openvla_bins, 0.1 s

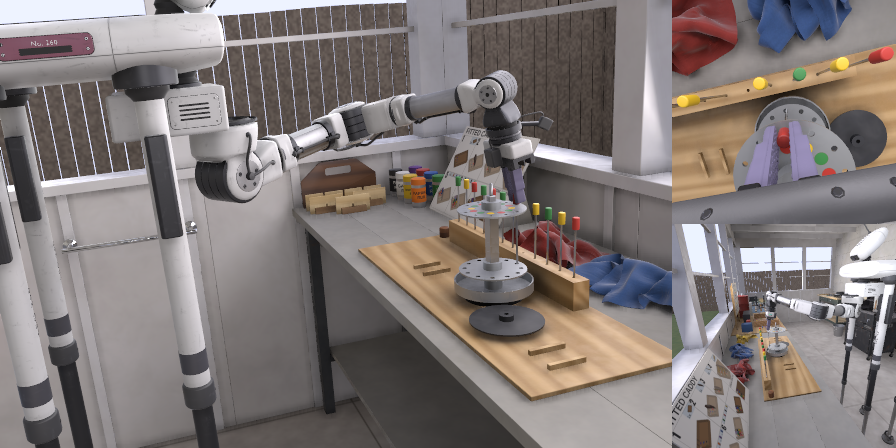R 374 -58 1304, 27 92 30, 28 22 -93, 13. Base. Camera 1376, -8 -96 -26

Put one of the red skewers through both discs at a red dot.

128 128 128 128 128 128 64 128 128 128
